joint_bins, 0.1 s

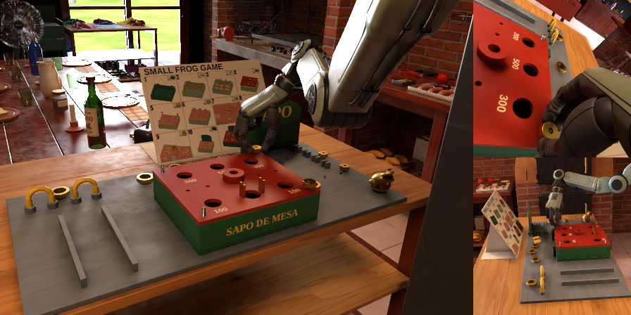R joints 16 40 59 37 -100 -88, 693 -47 112, 0 0 -100, 19 98 0, 20, tips 20 36 148, 31 75 149, 8 75 149, -13 49 76. Torso joints 830. Base. Camera -285 308 522, 88 -27 -39, -28 -96 3

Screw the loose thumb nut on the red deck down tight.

128 118 145 124 138 155 11 128 128 128 128 128 128 128 128 128 128 128 127 128 128 128 128
